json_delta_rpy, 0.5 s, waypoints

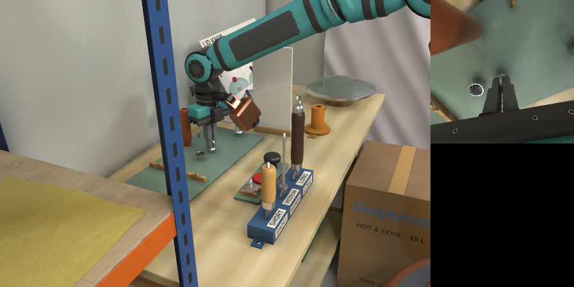R 754 190 38, -1 0 -100, -6 -100 0, 4. Camera -19 897 545, 66 -61 -44, -70 -71 -6

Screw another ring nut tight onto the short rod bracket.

{"arm": {"position": {"x": -52.5, "y": 25.5, "z": 52.1}, "rotation": {"roll": -0.1, "pitch": 0.1, "yaw": -7.6}, "grip": 0.00}}
